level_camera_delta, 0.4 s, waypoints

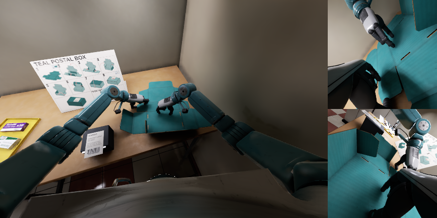R 4 558 378, 0 100 2, -99 0 14, 33, tips 16 13 124, 15 79 125, 6 43 74. L -152 570 443, 4 98 20, -93 11 -34, 29, tips 16 -15 108, 16 -76 107, 6 -44 74. Base. Head -6 54. Camera 1416, 0 81 59, 100 0 0

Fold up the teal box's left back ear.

R504521495498500498485t504505500i501501500m500500500 L511478502500500499495t501495497i500501500m500500500
